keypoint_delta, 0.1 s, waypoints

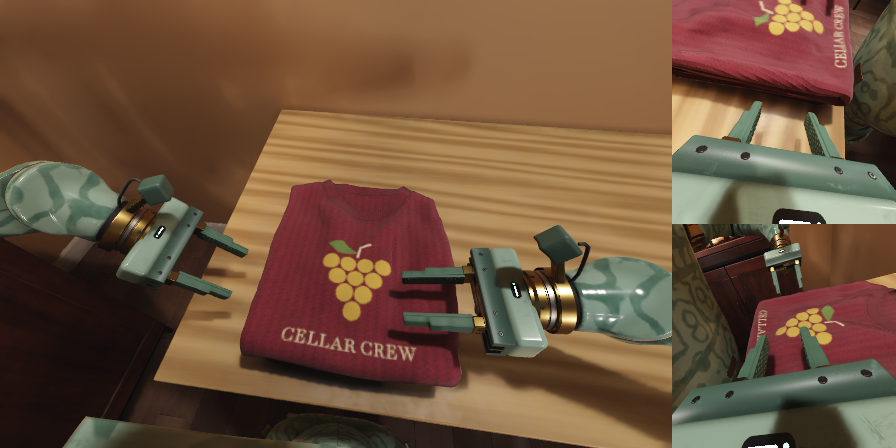R 96 310 118, -96 27 12, 13 1 99, 43. L -161 351 175, 73 68 -10, -13 0 -99, 60. Base. Head 6 53. Camera 434, 0 80 60, 100 0 0

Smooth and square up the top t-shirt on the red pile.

R500498497500501499499500499 L500498496499501501499500501 B467500500 E499499
